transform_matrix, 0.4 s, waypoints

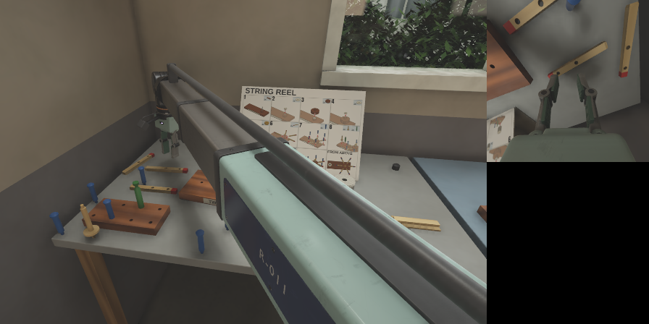R 556 -737 83, 7 0 -100, 89 -44 7, 33. Base. Camera 192 23 494, 13 -86 -49, -99 -15 0
matrix: 0.440 0.895 0.073 0.556 0.897 -0.441 0.001 -0.737 0.033 0.065 -0.997 0.083; gripper: 0.033
base: 0.000 0.000 0.000

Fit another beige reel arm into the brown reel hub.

matrix: 0.264 0.960 0.087 0.694 0.964 -0.266 0.003 -0.775 0.026 0.083 -0.996 0.051
